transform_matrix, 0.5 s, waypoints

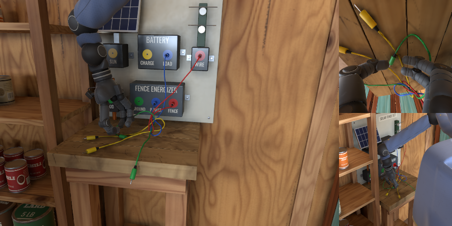R 728 52 803, 14 -25 -96, 98 17 10, 28, tips 0 -26 159, 15 24 160, -15 24 161. Camera 159 -465 1093, 83 48 -29, 50 -86 2
matrix: -0.140 0.980 0.142 0.728 0.953 0.172 -0.249 0.052 -0.269 0.100 -0.958 0.803; gripper: 0.028; thumb: 0.000 -0.026 0.159; index: 0.015 0.024 0.160; middle: -0.015 0.024 0.161

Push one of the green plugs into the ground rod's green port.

matrix: -0.133 0.977 0.164 0.727 0.943 0.176 -0.282 0.051 -0.305 0.117 -0.945 0.774; index: 0.015 0.025 0.160; middle: -0.015 0.024 0.160
